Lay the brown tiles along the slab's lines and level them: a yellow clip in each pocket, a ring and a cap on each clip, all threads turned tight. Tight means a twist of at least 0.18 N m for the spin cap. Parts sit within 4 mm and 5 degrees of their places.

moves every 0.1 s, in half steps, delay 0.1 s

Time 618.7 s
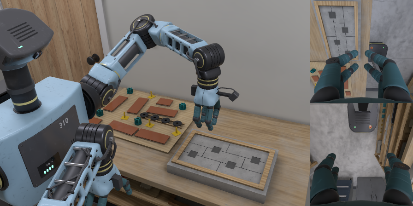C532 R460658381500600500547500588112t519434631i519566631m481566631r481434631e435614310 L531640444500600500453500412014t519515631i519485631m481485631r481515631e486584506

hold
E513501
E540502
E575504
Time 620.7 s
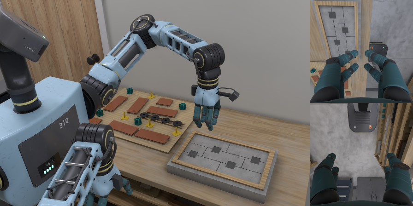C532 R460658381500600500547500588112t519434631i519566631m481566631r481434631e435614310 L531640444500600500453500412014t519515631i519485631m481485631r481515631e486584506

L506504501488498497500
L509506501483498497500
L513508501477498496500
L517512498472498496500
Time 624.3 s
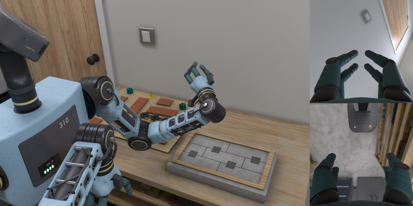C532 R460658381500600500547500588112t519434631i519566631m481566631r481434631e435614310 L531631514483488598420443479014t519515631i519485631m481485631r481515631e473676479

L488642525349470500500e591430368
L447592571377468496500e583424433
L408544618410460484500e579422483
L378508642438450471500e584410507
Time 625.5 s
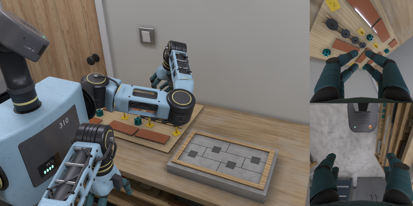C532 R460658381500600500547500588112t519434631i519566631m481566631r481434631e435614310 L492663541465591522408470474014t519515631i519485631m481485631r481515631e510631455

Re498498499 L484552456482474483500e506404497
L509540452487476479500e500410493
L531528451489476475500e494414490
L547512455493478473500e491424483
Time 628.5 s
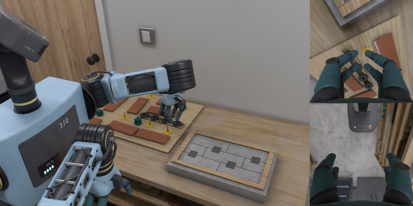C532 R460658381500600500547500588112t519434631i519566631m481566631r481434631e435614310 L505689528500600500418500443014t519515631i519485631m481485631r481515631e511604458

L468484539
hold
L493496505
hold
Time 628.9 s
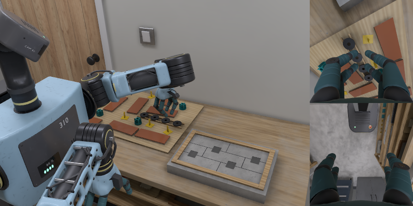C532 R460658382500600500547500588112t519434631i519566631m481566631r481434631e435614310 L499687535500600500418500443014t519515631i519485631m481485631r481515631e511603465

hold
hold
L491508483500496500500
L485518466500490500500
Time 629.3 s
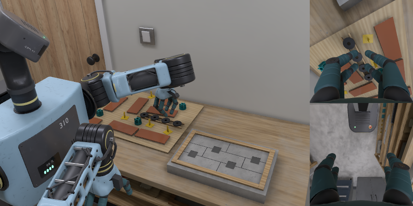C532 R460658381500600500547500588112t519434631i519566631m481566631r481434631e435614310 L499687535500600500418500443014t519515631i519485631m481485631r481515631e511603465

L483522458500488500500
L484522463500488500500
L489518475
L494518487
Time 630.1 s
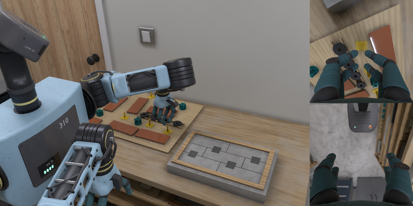C532 R460658381500600500547500588112t519434631i519566631m481566631r481434631e435614310 L497694528500600500422500437014t519515631i519485631m481485631r481515631e511605461

L496528500
hold
hold
Lt500495500i500505500m500505500r500495500
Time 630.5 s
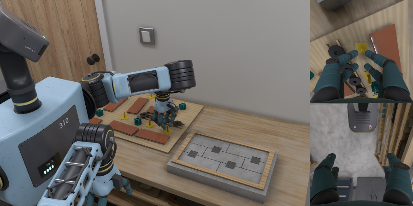C532 R460658381500600500547500588112t519434631i519566631m481566631r481434631e435614310 L497699528499600500422499437014t519515631i519485631m481485631r481515631e511607463

L498498499
Lt500495500i500505500m500505500r500495500
Lt500495500i500505500m500505500r500495500
Lt500495500i500505500m500505500r500495500
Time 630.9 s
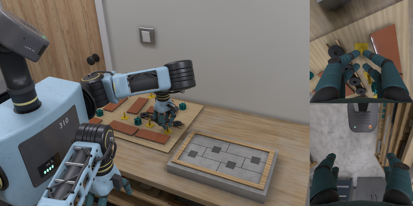C532 R460658381500600500547500588112t519434631i519566631m481566631r481434631e435614310 L497699528500600500422500437005t519511631i519489631m481489631r481511631e511607463

Lt500495500i500505500m500505500r500495500
Lt500498499i500504498m500504498r500496498
Lt500494496i500510494m500509495r500491495
Lt500491494i500516491m500514492r500486492
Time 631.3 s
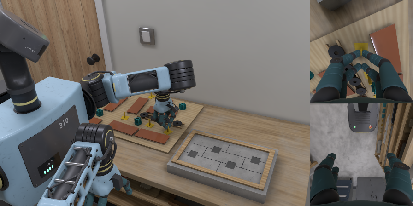C532 R460658381500600500547500588112t519434631i519566631m481566631r481434631e435614310 L497699528500600500422500437000t519508632i519492632m481493631r481507631e511607463

Lt500490495m500514492r500486492
Lm500514493r500486493
hold
hold
L498470499
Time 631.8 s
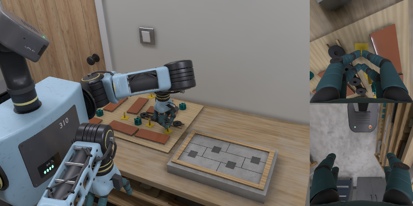C532 R460658381500600500547500588112t519434631i519566631m481566631r481434631e435614310 L497699528500600500422500437000t519507630i519493630m481495630r481505630e511607463

L499440497
L509404489
L520390474500496500500
L546410448501488498500
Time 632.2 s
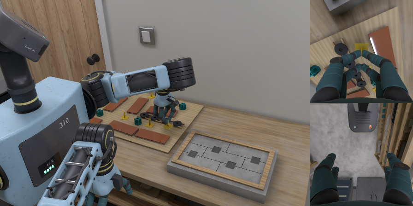C532 R460658382500600500547500588112t519434631i519566631m481566631r481434631e435614310 L498689528500600500422500437000t519507630i519493630m481494630r481505630e511604460

L571442421501480498500e475476407
L590474404498476499500e472488401
L597490397498474499500e468496403
L600498396498474499500e468506412
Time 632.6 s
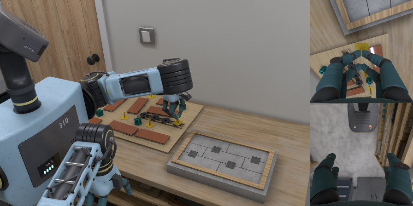C532 R460658381500600500547500588112t519434631i519566631m481566631r481434631e435614310 L510680515500600500429500429000t519507630i519493630m481494630r481505630e507599445

L600498396499474497500e467512421
L598498395499474497500e467512430
L598500395499474497500e470514441
L593508399499474497500e476520454
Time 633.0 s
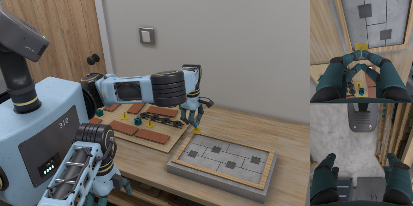C532 R460658381500600500547500588112t519434631i519566631m481566631r481434631e435614310 L527679498501600501441501419000t519507630i519493630m481494630r481505630e502600431

L584518410499476497500e482522464
L561536434
L536548461
L515540483498498499500
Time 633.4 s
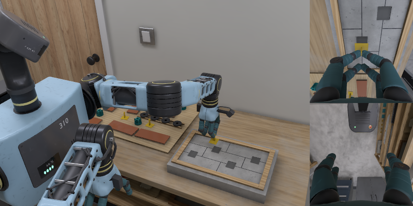C532 R460658381500600500547500588112t519434631i519566631m481566631r481434631e435614310 L541683484501600501451501413000t519507630i519493630m481494630r481505630e498604424

hold
L498506499
hold
hold
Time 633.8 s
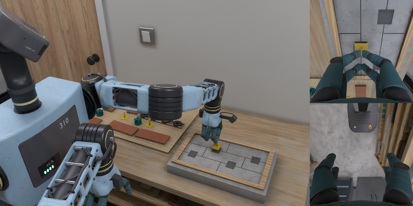C532 R460658381500600500547500588112t519434631i519566631m481566631r481434631e435614310 L542687483501600500452501412000t519507630i519493630m481494630r481505630e499607424

hold
L498506503494498499500
L499514506486498496500
L498520508482498494500
L498518508485498494500
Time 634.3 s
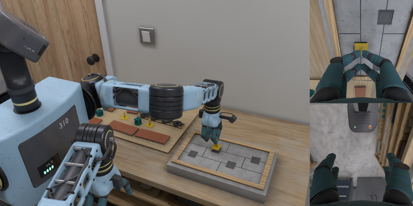C532 R460658381500600500547500588112t519434631i519566631m481566631r481434631e435614310 L542689483502600497452499412000t519507630i519493630m481494630r481505630e500607426

L497514505490498497500
L496510502
L496504502498500499500
L496500502
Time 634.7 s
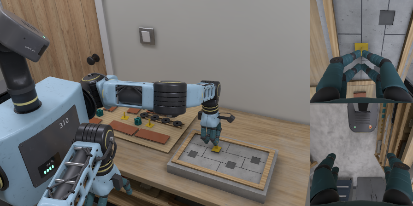C532 R460658381500600500547500588112t519434631i519566631m481566631r481434631e435614310 L542692484504599490453493412000t519507630i519493630m481494630r481505630e502607429

L496498502503500499500
L497500501506500501500
L498500496511500504500
L499500495513500505500t500493497i500511495m500510495r500489495
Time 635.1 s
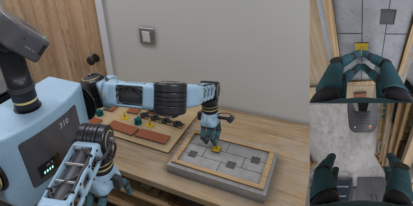C532 R460658381500600500547500588112t519434631i519566631m481566631r481434631e435614310 L542692484504600491453494412000t519507630i519493630m481494630r481505630e502607429

L499500495t500498499i500504498m500504498r500496498
Lt500501500i500499500m500499500r500501500
L498498499502500501500t500503500i500497500m500497500r500503500
Lt500505500i500495500m500495500r500505500
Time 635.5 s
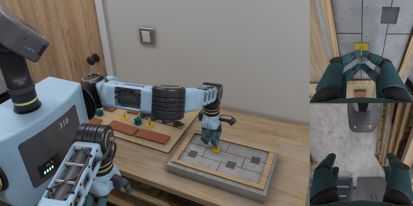C532 R460658381500600500547500588112t519434631i519566631m481566631r481434631e435614310 L542692484502600497453498412000t519508630i519492631m481493630r481506630e501609427

Lt500507500i500493500m500494500r500507500
Li500495500m500494500
Lt500503501m500496501
Lm500497501
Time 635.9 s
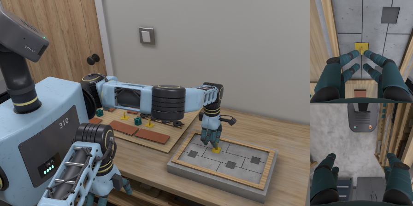C532 R460658381500600500547500588112t519434631i519566631m481566631r481434631e435614310 L542692484501600497453498412012t519514630i519486631m481488630r481512631e501609427

hold
Lm500499500r500501500
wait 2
L497478501
L497458501
L494440503e491468495
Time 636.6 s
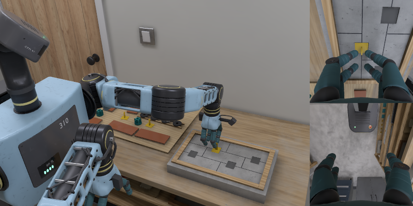C532 R460658381500600500547500588112t519434631i519566631m481566631r481434631e435614310 L542692484501600497453498412014t519515631i519485631m481485631r481515631e501609426

L486438508500496500500e490466494
L461454528500478500500e495470501
L433474551502460501500e500482507
L408494571502442501500e509492517
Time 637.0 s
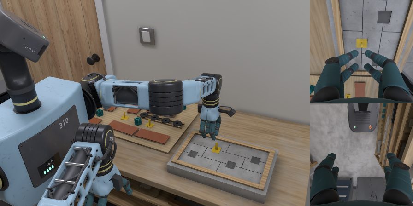C532 R460658381500600500547500588112t519434631i519566631m481566631r481434631e435614310 L541683485502600497454498411014t519515631i519485631m481485631r481515631e499603426

L395502582502434501500e516496528
L387504587501428503500
L386506589501426503500
L386506589501426503500
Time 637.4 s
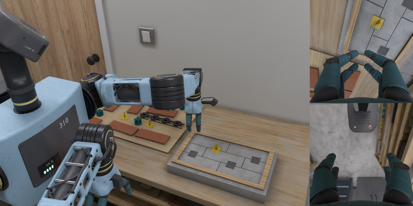C532 R460658381500600500547500588112t519434631i519566631m481566631r481434631e435614310 L524682498502600499490499401014t519515631i519485631m481485631r481515631e501602430

L386506589501428503500
L386506589501428503500e533506579
L386506589501428503500e531508590
L386506589501426503500e527506601
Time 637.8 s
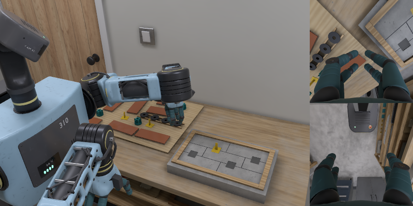C532 R460658381500600500547500588112t519434631i519566631m481566631r481434631e435614310 L508683511502600499527498404014t519515631i519485631m481485631r481515631e507603441

L386506589501428503500
L387508587501428503500
L393514581501434503500
L418528561502452501500
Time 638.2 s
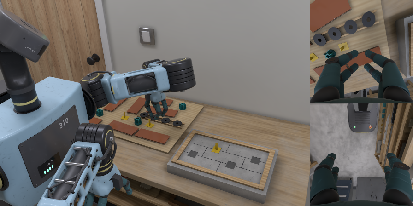C532 R460658381500600500547500588112t519434631i519566631m481566631r481434631e435614310 L487684527501600499568499427014t519515631i519485631m481485631r481515631e511604460

L448540537502474501500
L477534516
L491520504502498501500
hold
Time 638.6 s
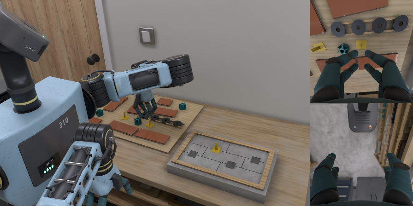C532 R460658382500600500547500588112t519434631i519566631m481566631r481434631e435614310 L476690536501600499582499443014t519515631i519485631m481485631r481515631e510608474

hold
hold
L498516499
L499534497500498500500
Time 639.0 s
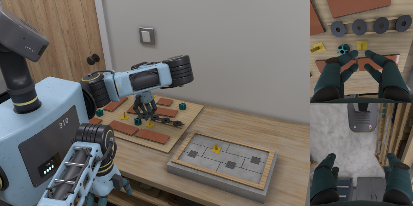C532 R460658381500600500547500588112t519434631i519566631m481566631r481434631e435614310 L476691536500600500582500443014t519515631i519485631m481485631r481515631e510608474

L499546497
L499546497
L498530499
hold
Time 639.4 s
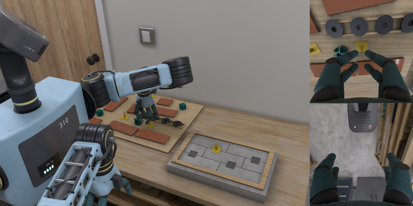C532 R460658381500600500547500588112t519434631i519566631m481566631r481434631e435614310 L476697536500600500583500444014t519515631i519485631m481485631r481515631e510610476

hold
L497500498t500494500i500504501m500505500r500496501
hold
Lt500494499i500504500m500505500r500496500
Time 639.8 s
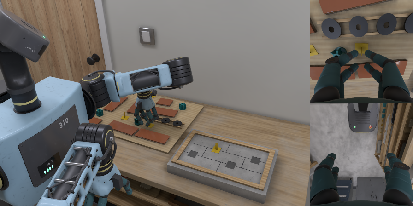C532 R460658381500600500547500588112t519434631i519566631m481566631r481434631e435614310 L476699536500600500583500444014t519515631i519485631m481485631r481515631e510611476

Lt500494500i500506500m500505500r500494500
Lt500495500i500506500m500505500r500494500
Lt500496500m500505500
Lt500498499i500503498m500502499r500498499
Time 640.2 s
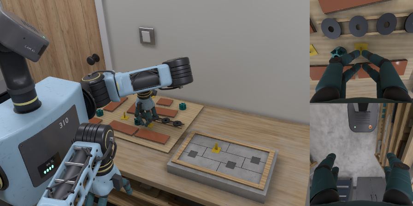C532 R460658381500600500547500588112t519434631i519566631m481566631r481434631e435614310 L476699535500600500583500444000t519507632i519491632m481492631r481508631e510611476

Lt500494497i500509495m500507496r500493496
Lt500490495i500515492m500513493r500487493
Lt500489494i500517491m500514492r500485492
Li500517492m500514493
Lt500490495
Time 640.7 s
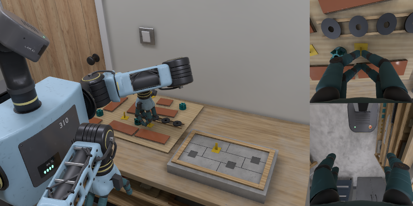C532 R460658381500600500547500588112t519434631i519566631m481566631r481434631e435614310 L476699535500600500583500444000t519505631i519492631m481495630r481506630e510611476

hold
hold
Le498484503
L497498501e492458518
Le485438530
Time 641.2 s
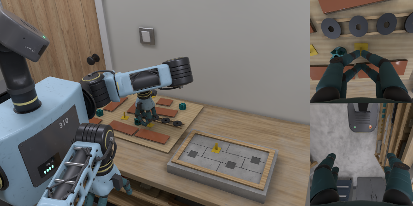C532 R460658381500600500547500588112t519434631i519566631m481566631r481434631e435614310 L476699535500600500583500444000t519505630i519492631m481495630r481506630e510610476

Le476422537
Le470422540
L498492499e468428535
L497468498e479442509
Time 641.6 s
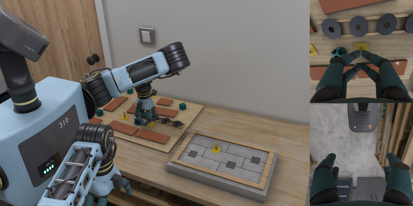C532 R460658381500600500547500588112t519434631i519566631m481566631r481434631e435614310 L476699536500600500583500444000t519505630i519492631m481495630r481506630e507599482

L500440496e491454476
L507408488502504501500e497456441
L523396476502512501500e500458417
L549414452500534500500
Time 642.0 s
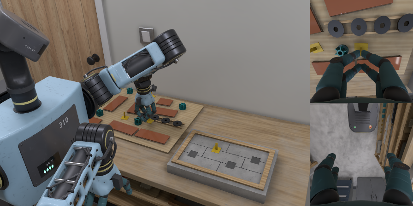C532 R460658382500600500547500588112t519434631i519566631m481566631r481434631e435614310 L476693535500600500583500444000t519505630i519492631m481495630r481506630e504590481

L573444429500558500500
L591474412500578500500
L597490404502586501500
L596498398500586500500e476482394
